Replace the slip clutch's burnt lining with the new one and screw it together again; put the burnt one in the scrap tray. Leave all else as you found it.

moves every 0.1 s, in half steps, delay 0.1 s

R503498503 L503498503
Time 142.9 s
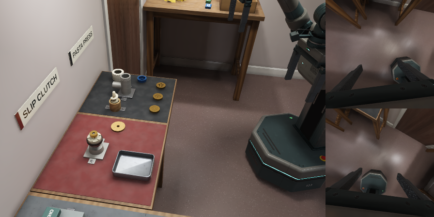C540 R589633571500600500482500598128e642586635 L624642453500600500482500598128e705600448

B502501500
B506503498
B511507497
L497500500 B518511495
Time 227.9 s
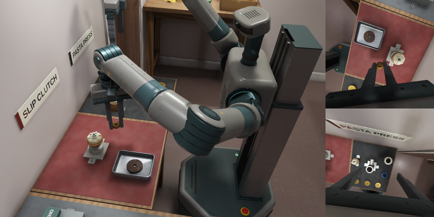C540 R452633523500600500509500600128e520586570 L456668423501600501407501463024e520613370

L419498471497476503500
L453498482497484503500
L478498492
hold
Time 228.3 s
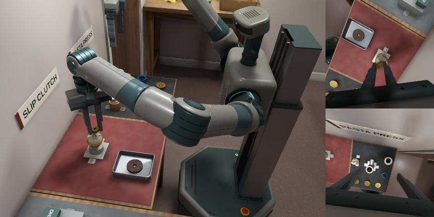C540 R452633523500600500509500600128e520586570 L443668418500600500413500451024e516613375

hold
hold
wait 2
L503504503
L504512501
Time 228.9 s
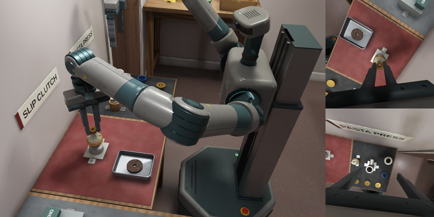C540 R452633523500600500509500600128e520586570 L443668418500600500413500450024e515613375

L504518501
L502518501500508500500
L502512501500546500500
L502504501500592500500e488520496
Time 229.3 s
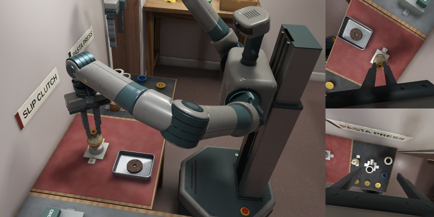C540 R452633523500600500509500600128e520586570 L443671418500600500410500456024e515615374

L502500501500626500500
L502500501500638500500e487522497
L502500501500642500500
L502500501500644500500
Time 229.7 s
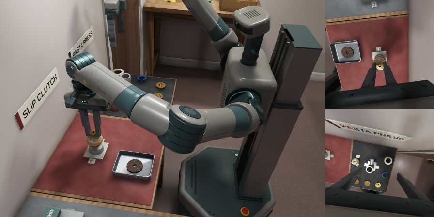C540 R452633523500600500509500600128e520586570 L443672418500600500404500529024e513618372

L502500501500644500500e488524496
L502500501500644500500
L502500501500644500500
L502500501500644500500e488522498
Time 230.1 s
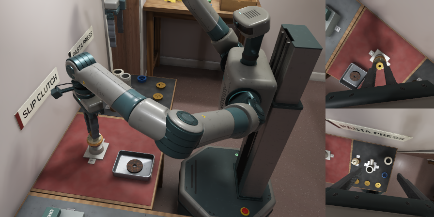C540 R452633523500600500509500600128e520586570 L443672418500600500458500591024e512622371

L502500501500644500500
L502500501500644500500e491518498
L502500501500644500500
L502500501500642500500
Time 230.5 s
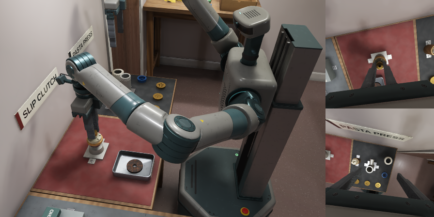C540 R452633523500600500509500600128e520586570 L443672418500600500539500592024e510625371

L502500501500642500500e490520500
L502500501500642500500
L502500501500644500500e492516501
L502500501500644500500
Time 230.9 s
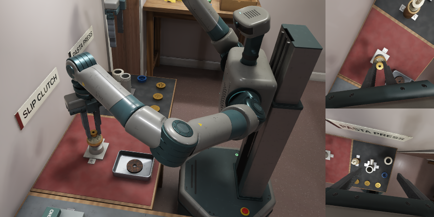C540 R452633523500600500509500600128e520586570 L443672418500600500594500533024e509628371

L502500501500644500500e492516501
L502500501500644500500
L502500501500644500500
L502500501500644500500e490516502
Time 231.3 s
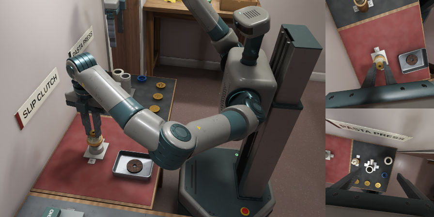C540 R452633523500600500509500600128e520586570 L443672418500600500588500452024e508631370

L502500501500644500500
L502500501500644500500
L502500501500644500500e490514502
L502500501500636500500
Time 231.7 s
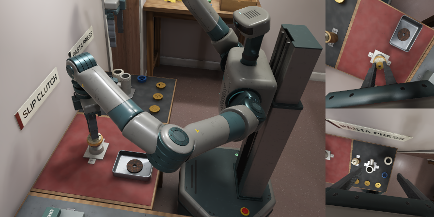C540 R452633523500600500509500600128e520586570 L443672418500600500523500403024e507634370

L502500501500596500500
L502500501500552500500
hold
hold
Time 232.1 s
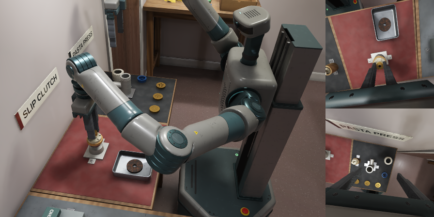C540 R452633523500600500509500600128e520586570 L443672418500600500481500402024e506635370

hold
hold
L502498501500500500500
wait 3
L502498501500452500513e503488503
L502500501500406500500
